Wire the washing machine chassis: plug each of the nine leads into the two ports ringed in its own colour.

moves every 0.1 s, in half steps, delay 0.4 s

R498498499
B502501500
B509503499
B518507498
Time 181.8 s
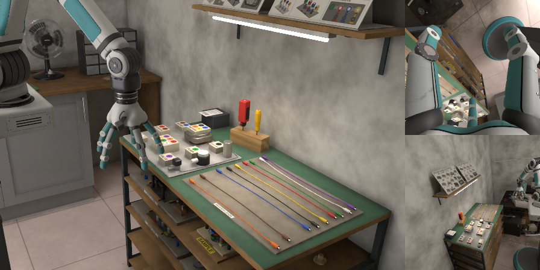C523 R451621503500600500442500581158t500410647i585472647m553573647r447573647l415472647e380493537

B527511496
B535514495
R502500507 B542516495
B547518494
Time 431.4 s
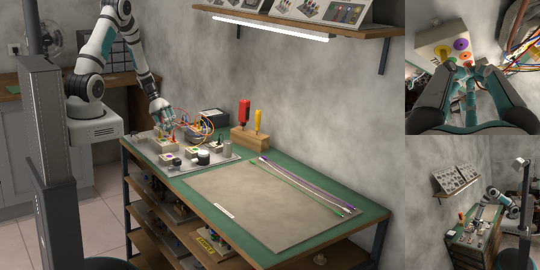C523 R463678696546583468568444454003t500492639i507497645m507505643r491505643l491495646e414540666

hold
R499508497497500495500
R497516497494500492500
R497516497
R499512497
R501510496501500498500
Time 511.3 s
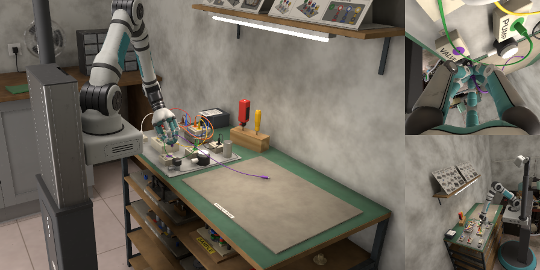C523 R468680656539581456559442444007t500490642i509497646m507508645r491509644l490496646e431540633

R499498496
R496500492504500501500t500515489m471469456
R488504486508500502500
R487508483508500502500
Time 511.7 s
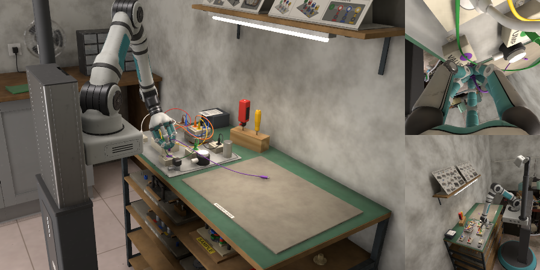C523 R466683656539581456559441445007t500490642i509497646m507508645r492510644l490496646e430543637

R490512486
R496512494502500501500
R499510497t500515490i460514454r531470455l543518448
R506504502
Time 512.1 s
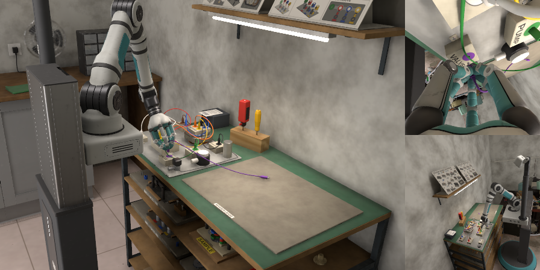C523 R464684655538583458560444443007t500490642i509497646m507508645r492510644l490496646e430542636

R513500506
R518498508t500514491r531470457
R522498511
R522498511
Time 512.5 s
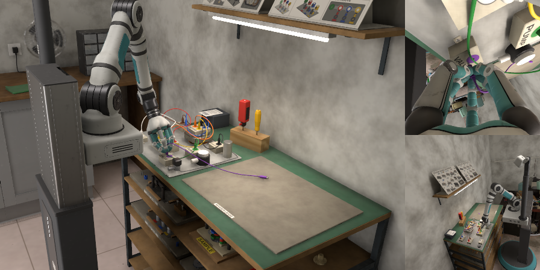C523 R464687654537583459560445442007t500490642i509497646m507508645r492510644l490496646e430542636

R522498511
R518498510r532470456l543517448
R513498506
R506494502
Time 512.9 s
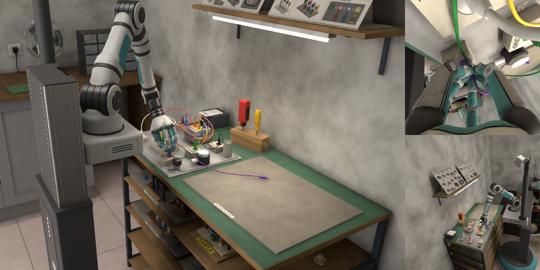C523 R468687656537583459560445442007t500489642i509497646m507508645r492510644l490496646e432543637

R501488498t501513491m470469455
R494484494
R485484489
R478488484
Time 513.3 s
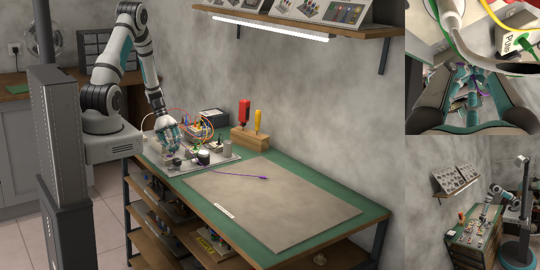C523 R471687659537583459560445442007t500489642i509497646m507508645r492510644l490496646e434545638

R474494481t501513492
R480500485
hold
hold
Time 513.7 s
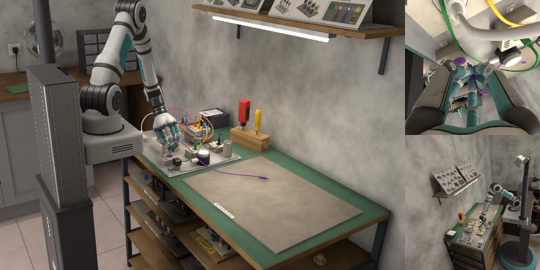C523 R469684657537583460560445442007t500489642i509497646m507508645r492510644l490496646e433543636

Rt501512492i460514453r531470455l543518447
hold
hold
hold
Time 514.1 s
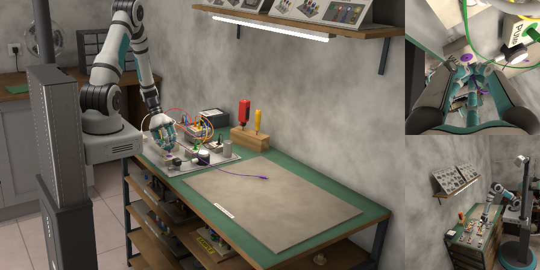C523 R466684655538583460560445442007t500489642i509497646m507508645r492510644l490496646e431541635

R499498496t501512493l543517447
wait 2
R501498498
Rt501511493r532470455
hold
R498502499502500501500
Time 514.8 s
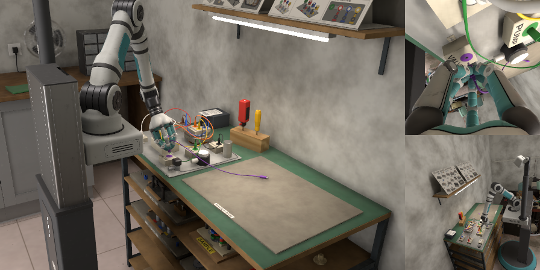C523 R466684655537583459560445442007t500489643i509497646m507508645r492510644l490496646e431541635

R498508499t501511493m469469453r531469453
R500510500503500499500t500526479i466517463m475477468r511471473l538498465
R500512500t500523483i472516472m475483477r504476483l528499476
R499510497t500494504i512500507m491513506r482503512l493491508
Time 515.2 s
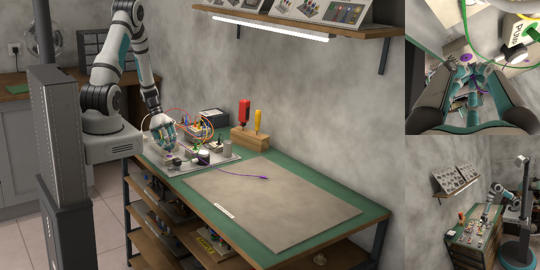C523 R466684655537583460560445442004t500488643i508496645m507504643r500509641l489503645e431541635

R499510497t500493504m488511505r483502511l497491509
R499512497m487509504r484500510l499491508
R499514496i510500505m489500503r494496504l508496501
R502516494m491494501r500495501l509502498
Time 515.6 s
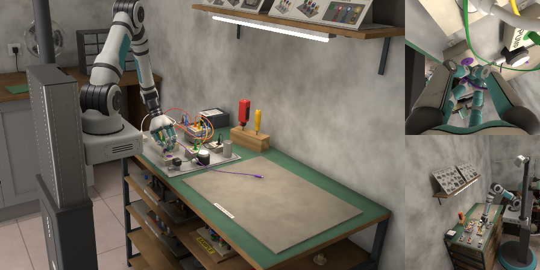C523 R466687656538584461560445441012t500488643i499498640m516495642r511506636l499508640e431543636

R504514495m492492498r504493501
R501510496m493492496r505492499l506504497
R501498498r505491498
Rt500497502i499501500r506490496l503502499
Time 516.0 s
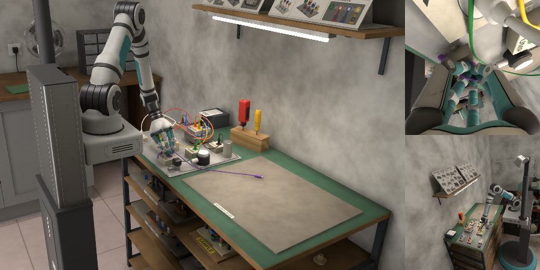C523 R466689656538584460560445441011t500481647i508495646m508508650r495510648l493497650e432545638

Rt500504498i490505494m488486491r510485490l512506493
Rt500511494i481508487m482478484r516477483l522510486
Rt500515491i477510482m479474478r520473477l528513480
Rt500519488i472512477m475468471r524468470l535516472
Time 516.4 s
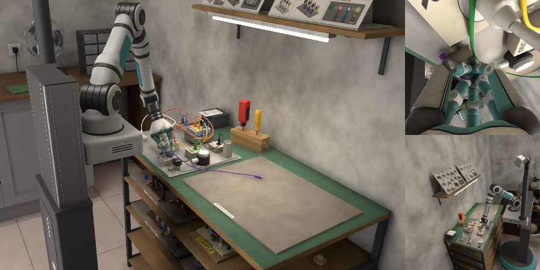C523 R466690656538584461560446441007t500484645i511495647m506507651r495509652l496497650e432545639

Rt500529478i461516458m467458447r532458447l547521449
R499496497t500530476i460516455m466457443r532457443l548521445
R499494497
R499494497i461516456m467457444
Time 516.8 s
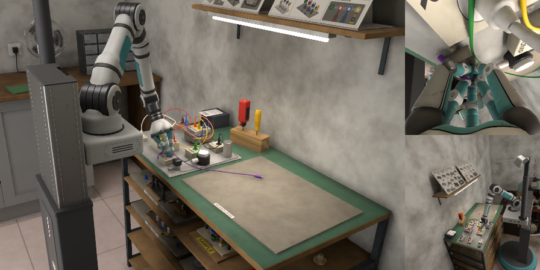C523 R466691656538584461560446441003t500486644i508494646m505503650r495505650l498496649e432545639

Rt500528477
hold
hold
R499488497
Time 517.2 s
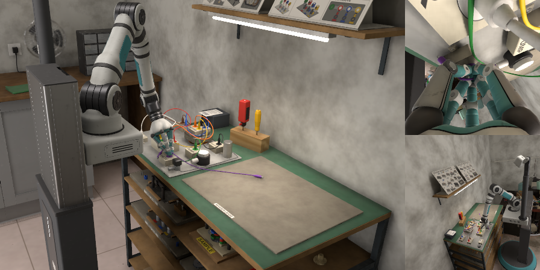C523 R466690656538584461560445441001t500487644i507495645m505503650r495505650l498496649e432545639

R499480497
R499476497
R501478496
R501478498
R501478498
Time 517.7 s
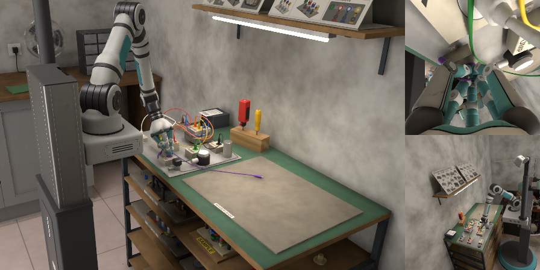C523 R466689656538584461560445441001t500487644i508495645m505503650r495505650l498496649e432544638

R499486497
hold
hold
hold
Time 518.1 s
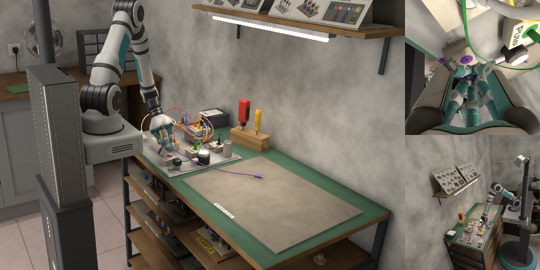C523 R466685655538584461560446441001t500487644i508495645m505503650r495505650l498496649e431541635

R505472491
R512444483500498500500
R529428463499488508500
R544430447501476517500
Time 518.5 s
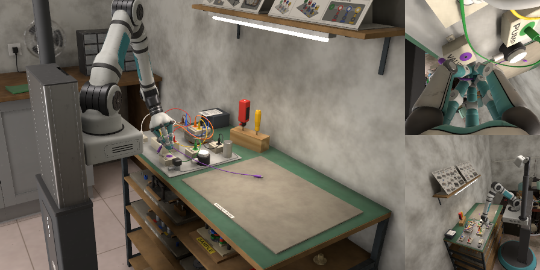C523 R466683655538584461560446441001t500487644i508495645m505503650r495505650l498496649e431540634

R557442434501462523500
R561454427502450528500
R557470432502446528500
R551480439503446524500
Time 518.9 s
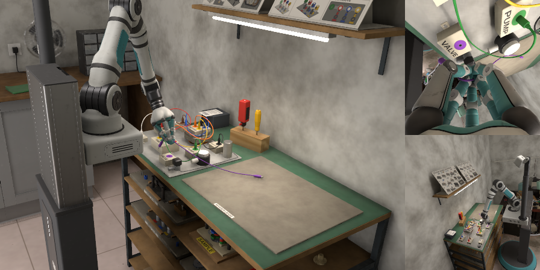C523 R469674652537585462563447444001t500487644i508495645m505503650r495505650l498496649e431534625

R547488446502448520500
R541496450503452518500
R537504455503456516500
R537506457504456514500
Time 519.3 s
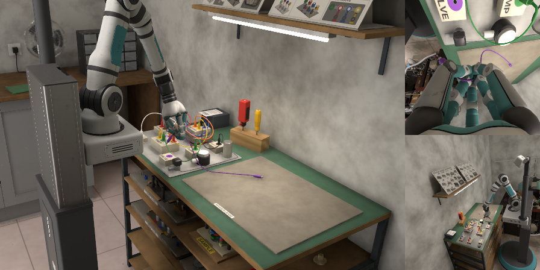C523 R482664638531592475587462468001t500487644i508495645m505503650r495505650l498496649e432524604

R534508458505458510500
R531510464506462508500
R527512467506464508500
R527514469506464508500
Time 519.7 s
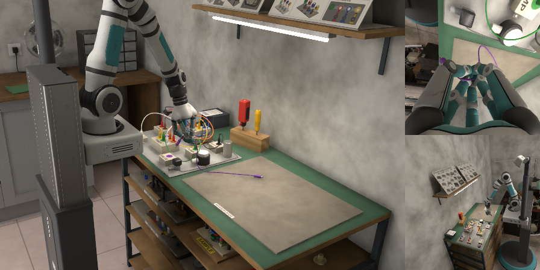C523 R490664629524596487597476500001t500487644i508495645m505503650r495505650l498496649e433521594

R527514469506464506500
R527516469507466504500
R526520471507466504500
R524522470508466502500
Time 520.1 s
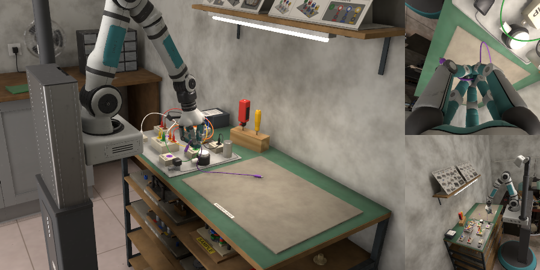C523 R496666622520598497595481523001t500487644i508495645m505503650r495505650l498496649e437521590

R524520470508466502500
R524520470508466502500
R526526471508466502500
R527532469508464501500
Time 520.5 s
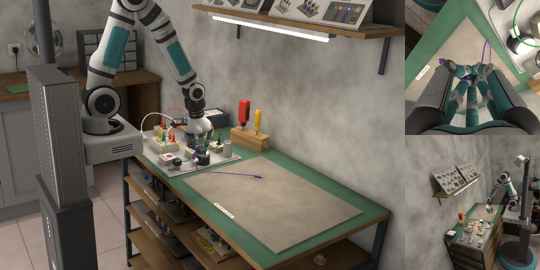C523 R503670616514599507586484548001t500487644i508495645m505503650r495505650l498496649e443523589

R527534467509464499500
R528538465511464499500
R533552462511460497500
R537568463511460497500
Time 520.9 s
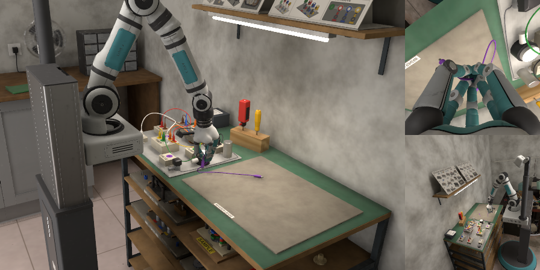C523 R508675610509598516573483566001t500487644i508495645m505503650r495505650l498496649e452526586

R527570475509472499500
R511560491
R501540509
R498522518
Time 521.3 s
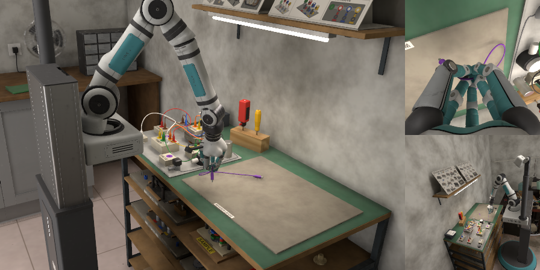C523 R515684603504597525552476582001t500487644i508495645m505503650r495505650l498496649e466533582

R498510520
R500504515
R499500508
hold
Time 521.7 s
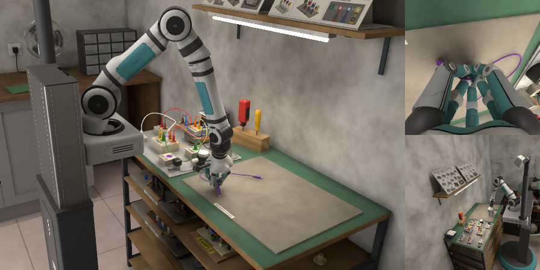C523 R519696600501595530542473587001t500487644i508495645m505503650r495505650l498496649e478543580

hold
hold
hold
hold
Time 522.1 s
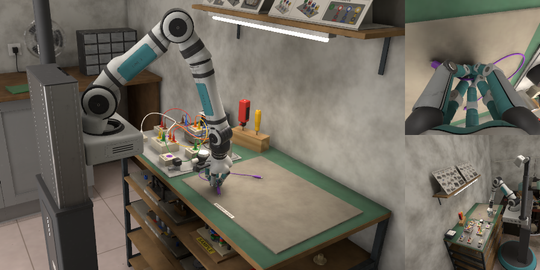C523 R519699604501596529542473587001t500487644i508495645m505503650r495505650l498496649e479545582

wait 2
R498496499t500525480i464515462m469461452r530462451l543519454
R498492499t500510492i483509483m482479477r516481479l523511478
R498492499t500491501i509500499m500503493r497506494l495502494
R498494499t500484503i520496502m513520498r486521499l475495499
R498494499m517526498r487520496l472494501
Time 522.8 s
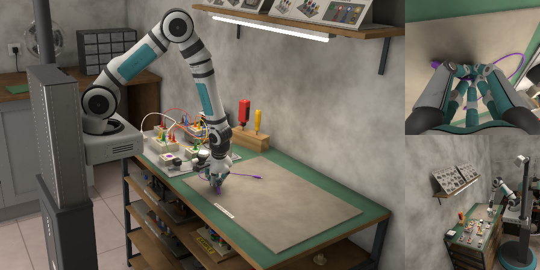C523 R519699604501596529542473587001t500487644i508495645m505503650r495505650l498496649e479545582

Ri514497503m512518500r490515499l478495502
R500496500m505508500r497505499
R498494499
R498490499m499499500
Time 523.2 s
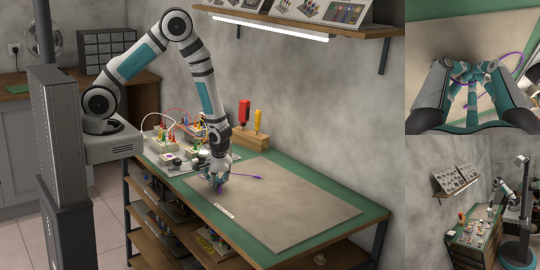C523 R518698604501596529542473587021t500477645i518493645m509511646r489515647l489495645e478544582

R498484499
R498474499
R499468497498498499500
R499470491486488498500
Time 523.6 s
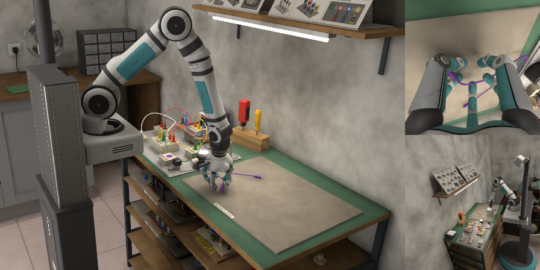C523 R518697604501596529542473587043t500471647i527491647m518524646r483524646l473491647e478543582

R501478484474478496500
R504482482467474498500
R505484485466474500500
R502486486466474500500
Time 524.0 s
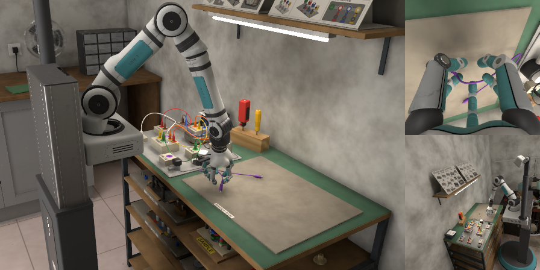C523 R518691604501596528541474588042t500471647i527491647m517523646r483524646l473491647e474540582

R501484484462470500500
R503482478460468502500
R504486482470478503500
hold
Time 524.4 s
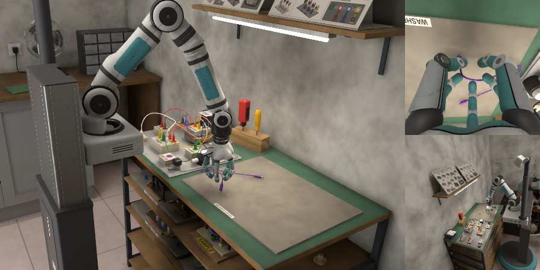C523 R519688600499600505523495597042t500471647i527491647m517523646r483524646l473491647e470537586

hold
R499498497
Rt500501500i499500500l501500500
Rt500505500i496502500m498497500r502497500l505501500
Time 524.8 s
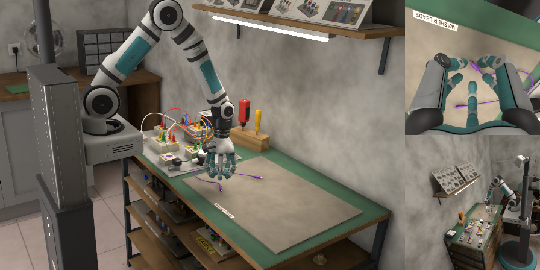C523 R520685596499598482505518598042t500471647i527491647m517523646r483524646l473491647e469537592

Ri495502500
Rt500505500i495502500m497496500r502497500l505502500
Rt500504500i496501500m497496500r502497500l504502500
Rr502497500l503501500
Rt500501500m500499500r501499500l501500500
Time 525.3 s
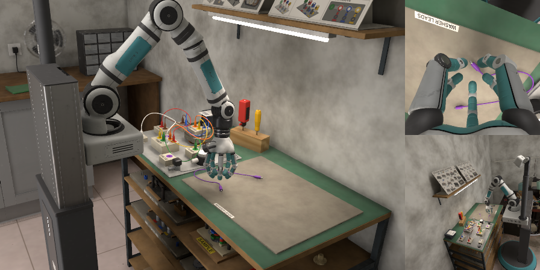C523 R520685596499598482505518598041t500472647i527491647m517523646r483523646l473491647e469537592

Rm499499500r502498500
hold
Rm499499500
Rl501500500
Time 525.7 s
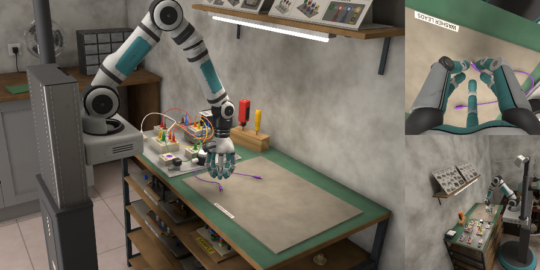C523 R520685596499598482505518598032t500478647i522493647m514519646r485520646l478493647e469537592

Rr500499500
hold
R500500500500498500500
R502518513500488500500
R508540528501476498500
R507542525501480498500
R503528511
R498522499502498501500
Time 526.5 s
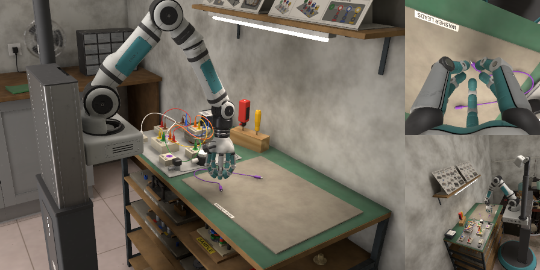C523 R520686596499598482504518598027t500478647i521493647m513517646r487517646l480493647e469537592

R499526497
R501526498500500500500
R499520497
R498512499
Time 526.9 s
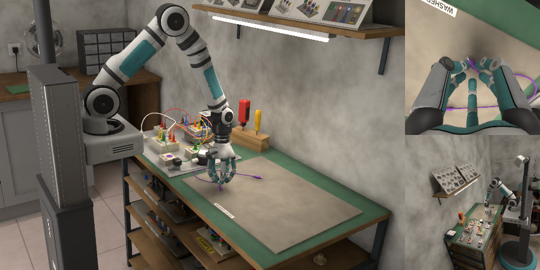C523 R521693601502598482493518598027t500478647i521493647m513517646r487517646l480493647e474542596

R499506497
R499502496
R500502494
R499502491
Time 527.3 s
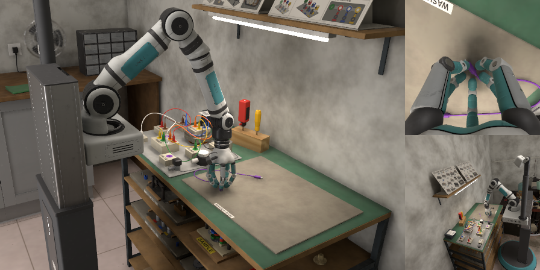C523 R521699601501598482493518598027t500478647i521493647m513517646r487517646l480493647e477546597

R499502491
R498502493
hold
hold
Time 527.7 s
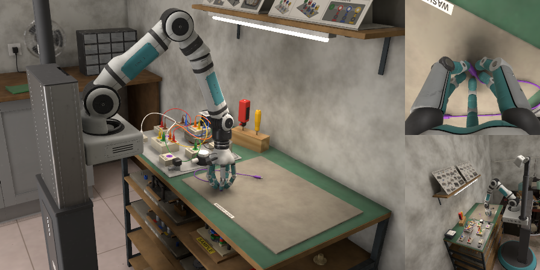C523 R522699600502598482493518598027t500479646i521493647m513517646r487517646l480493647e477546597

R499500496i499500500l502501500
R500500494i495502500m498497501r502497501l505502500
R498500493m497496501l505502500
R498498493i495502500m497496500r503496500l506502500
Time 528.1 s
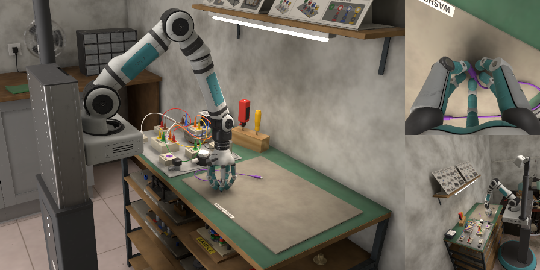C523 R522699599502598482493518598027t500479646i521493647m513517646r487517646l480493647e478546597

Ri494502499m496495499r504495499l506502499
R499498496i494502499m496494499r504495499l506502499
R499496496i495502500r502497500l506502500
R499494497i495501500m500500499r500501500l501500500
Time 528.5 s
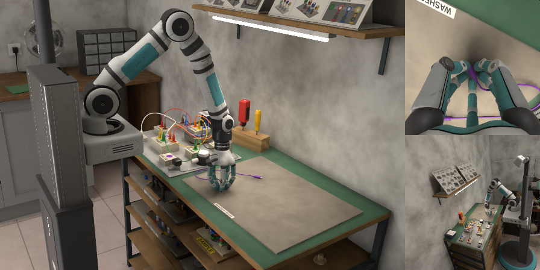C523 R522699598501598482493518598024t500479646i517495647m511515647r489515647l484495647e478546596

R499492497t500514493i482506488m488484487r512484488l519506487
R498492499t500527484i466511470m478470470r522470471l535512469
R498488499t500533475i458514453m473463455r527464455l544514452
R498484499t500523484i462512463m477469466r523470466l539514462
